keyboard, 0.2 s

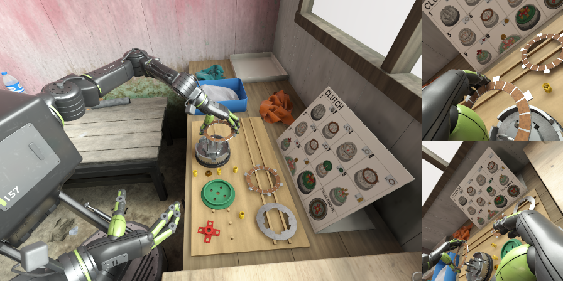R -148 400 240, 13 11 98, 96 24 -16, 96, tips 15 -12 123, 21 106 124, 4 106 125, -13 107 122, -28 104 102. L 11 534 609, 3 100 -2, -100 3 -5, 96, tips 13 20 119, 22 -112 121, 4 -113 122, -12 -109 121, -30 -102 104. Base. Camera 1477, -3 69 73, 100 4 0

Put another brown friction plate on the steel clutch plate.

L> a19 f5 s3 q1
